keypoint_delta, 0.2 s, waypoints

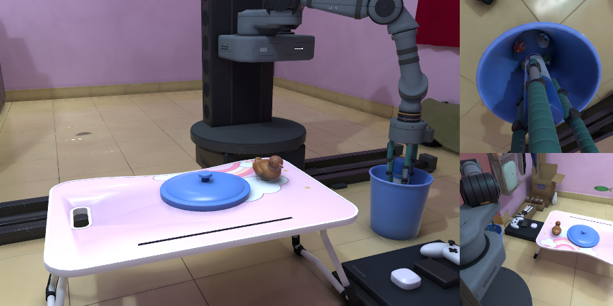R 526 479 1194, 1 100 0, -92 0 -38, 46. Camera 641, 0 31 95, 100 0 0

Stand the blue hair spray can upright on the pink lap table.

R501445499490500499506500506
